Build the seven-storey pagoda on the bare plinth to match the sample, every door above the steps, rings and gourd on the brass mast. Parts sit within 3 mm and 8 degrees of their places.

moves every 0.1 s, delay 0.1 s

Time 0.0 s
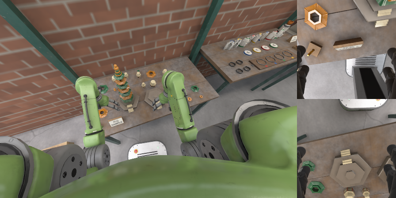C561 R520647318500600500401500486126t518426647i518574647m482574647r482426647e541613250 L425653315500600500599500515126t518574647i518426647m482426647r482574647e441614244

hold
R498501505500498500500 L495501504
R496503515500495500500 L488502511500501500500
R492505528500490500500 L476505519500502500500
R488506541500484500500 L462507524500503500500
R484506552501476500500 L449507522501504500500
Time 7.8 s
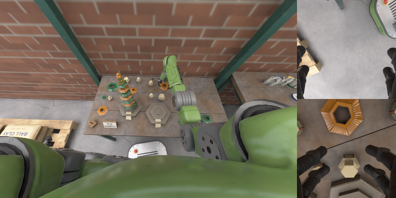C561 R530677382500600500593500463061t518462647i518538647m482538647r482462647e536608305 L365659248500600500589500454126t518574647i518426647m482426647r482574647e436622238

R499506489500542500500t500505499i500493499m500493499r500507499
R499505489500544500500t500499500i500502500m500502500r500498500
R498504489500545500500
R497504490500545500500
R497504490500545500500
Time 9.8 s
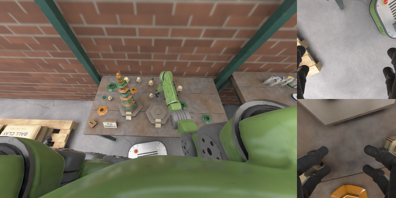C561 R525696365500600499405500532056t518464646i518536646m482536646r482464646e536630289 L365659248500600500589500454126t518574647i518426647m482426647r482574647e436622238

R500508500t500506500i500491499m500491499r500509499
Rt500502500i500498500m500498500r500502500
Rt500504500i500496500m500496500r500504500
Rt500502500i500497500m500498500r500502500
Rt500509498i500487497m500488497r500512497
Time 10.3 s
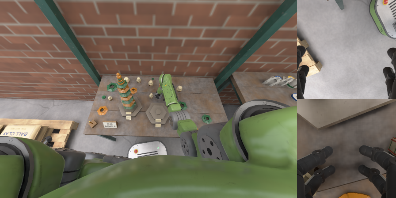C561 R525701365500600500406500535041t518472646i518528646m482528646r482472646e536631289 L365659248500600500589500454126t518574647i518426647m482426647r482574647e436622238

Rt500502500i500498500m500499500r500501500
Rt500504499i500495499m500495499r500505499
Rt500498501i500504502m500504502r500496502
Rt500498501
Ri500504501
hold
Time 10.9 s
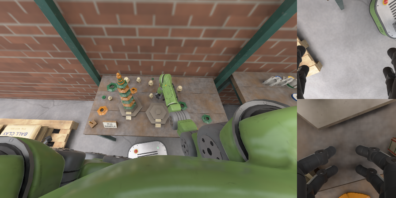C561 R525701365500600500406500535032t518476646i518523646m482524646r482476646e536631289 L365659248500600500589500454126t518574647i518426647m482426647r482574647e436622238

Ri500501500
hold
R500499499
R500491499
R501482499t500497500i500503500m500503500r500497500e501493500 Le500501500
R505471500t500492500i500508500m500509500r500491500
R511466500t500489500i500511500m500511500r500489500
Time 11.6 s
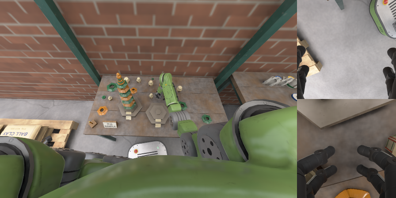C561 R525697364500600500406500535036t518474647i518526647m482525647r482475647e536630288 L365660248500600500589500454126t518574647i518426647m482426647r482574647e436622238

R521469501t500492500
R532477503499500500500
R540489504
R543500504
R536507502
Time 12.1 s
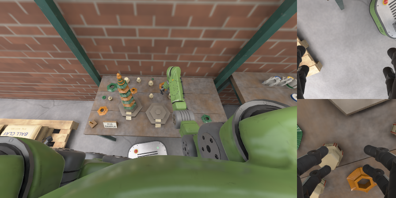C561 R538684366500600500406500535057t518464647i518536647m482536647r482464647e540627289 L365660248500600500589500454126t518574647i518426647m482426647r482574647e436623238

R526508501
R513505500
R504502499
hold
hold
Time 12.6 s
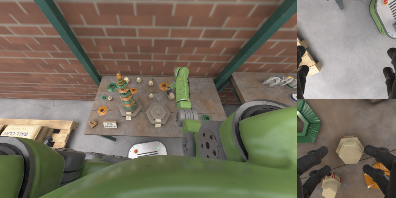C561 R550687366500600500406500535057t518464647i518536647m482536647r482464647e544627290 L365660248500600500589500454126t518574647i518426647m482426647r482574647e436623238

R500500500
hold
R499505501500498500500
R496512504500496500500
R495521505500495500500
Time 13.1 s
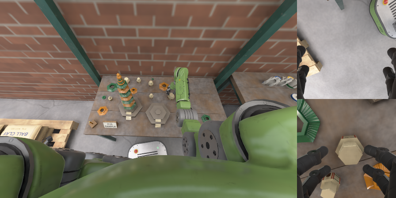C561 R549688367500600500406500533057t518464647i518536647m482536647r482464647e544627290 L365660248500600500589500454126t518574647i518426647m482426647r482574647e436623238

R497528503501495500500
R499529500t500506500i500494500m500494500r500506500
R500523499t500511500i500489500m500489500r500511500
R501514499t500504499i500493499m500493499r500507499
Rt500499500i500499500m500499500r500501500
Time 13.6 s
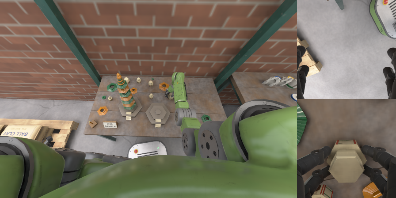C561 R548701368500600500404500528045t518470647i518531647m482530647r482470647e543629292 L365660248500600500589500454126t518574647i518426647m482426647r482574647e436623238

R500502499500500500500t500507498i500491498m500491498r500508498
Rt500514497i500481496m500482496r500518496
Rt500519495i500473492m500474492r500527492
Ri500475492
Ri500475492
Rm500475492r500525492
hold
R500496499
R500487499
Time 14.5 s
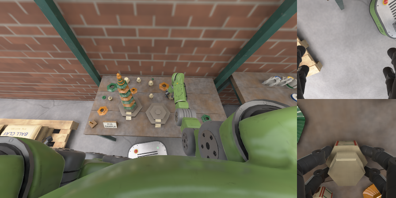C561 R548702368500600500404500528042t519471646i518529646m482529646r482472646e543630292 L365660248500600500589500454126t518574647i518426647m482426647r482574647e436623238

R498477498500497500500
R494473493500491500500
R485471485500483500500
R473472475500473500500
R465475467500465500500
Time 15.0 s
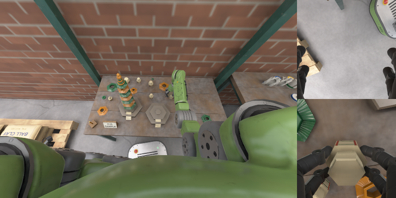C561 R545691364500600500401500515042t519471646i518529646m482528646r482472646e542629287 L365660248500600500589500454126t518574647i518426647m482426647r482574647e436623238

R462480462499459500500
R462486458499457500500
R463493455499456500500
R466500454499459500500
R471506455499465500500
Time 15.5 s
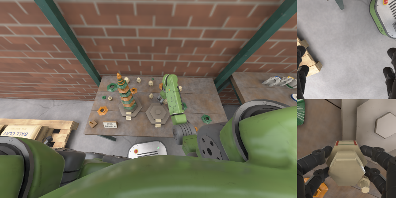C561 R525681344500600501417501445042t519471646i518529646m482528646r482472646e538629269 L365660248500600500589500454126t518574647i518426647m482426647r482574647e436623238

R478510461499474501500
R485511471499483501500
R492509482499491501500
R497505492
R499501498500499500500
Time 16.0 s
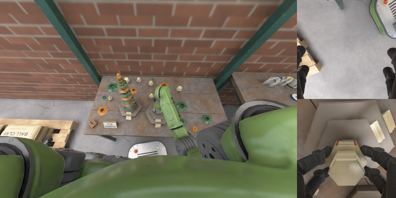C561 R515686327500600500447500415042t519471646i518529646m482528646r482472646e540631254 L365660248500600500589500454126t518574647i518426647m482426647r482574647e436623238

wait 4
R500500500
hold
R500500500
hold
hold
R500505500
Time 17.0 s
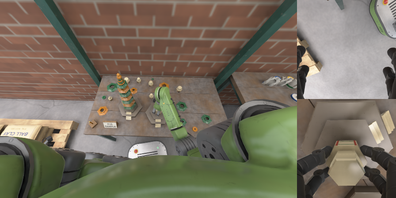C561 R514686326500600500447500415042t519471646i518529646m482528646r482472646e540631254 L365660248500600500589500454126t518574647i518426647m482426647r482574647e436623238

R500510499
R500511499
R501509500
R501507500
R500506499
